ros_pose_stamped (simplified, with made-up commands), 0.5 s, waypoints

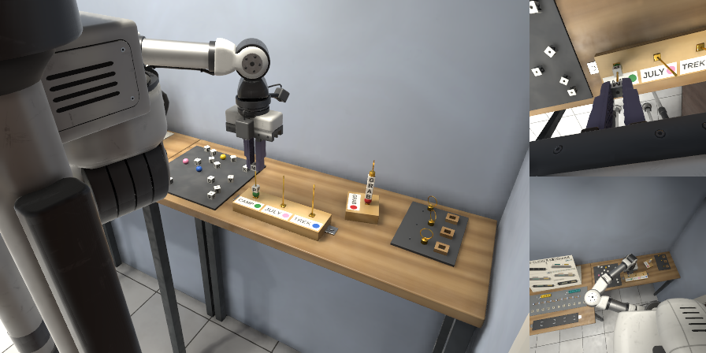R 600 95 912, 0 -1 -100, 15 -99 1, 13. Base. Camera 50 -386 1323, 66 54 -52, 63 -77 -1
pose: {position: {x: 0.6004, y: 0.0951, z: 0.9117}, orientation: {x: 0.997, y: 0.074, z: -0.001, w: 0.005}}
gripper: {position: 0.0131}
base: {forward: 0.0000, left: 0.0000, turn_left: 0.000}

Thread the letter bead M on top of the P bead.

pose: {position: {x: 0.6004, y: 0.0953, z: 0.8794}, orientation: {x: 0.997, y: 0.075, z: -0.001, w: 0.004}}
gripper: {position: 0.0001}
